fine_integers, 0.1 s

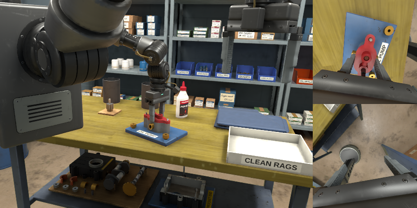R 329 -481 1348, 0 0 -100, 0 -100 0, 110. L 613 55 1050, -1 0 -100, -99 -10 0, 54. Camera -160 -701 1422, 68 67 -28, 71 -71 3
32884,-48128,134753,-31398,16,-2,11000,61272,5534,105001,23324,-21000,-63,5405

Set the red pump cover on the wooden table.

32886,-48130,134751,-31397,13,-3,11000,61288,5511,105885,23330,-21002,-55,4415
